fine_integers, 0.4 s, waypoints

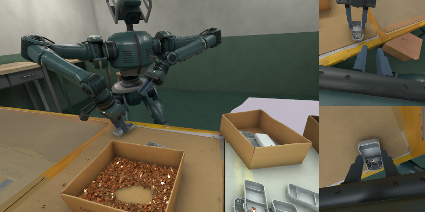R 469 -218 27, -12 29 -95, -91 -40 -1, 40. L 383 -83 125, 13 -79 -60, -99 -17 0, 21. Camera 1033 -291 362, -83 37 -42, 43 90 -7
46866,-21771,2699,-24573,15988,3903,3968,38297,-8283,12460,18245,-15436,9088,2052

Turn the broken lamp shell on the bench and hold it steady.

46404,-23323,1679,-22299,18609,3581,2978,40194,-15631,8280,18327,-15367,9129,952
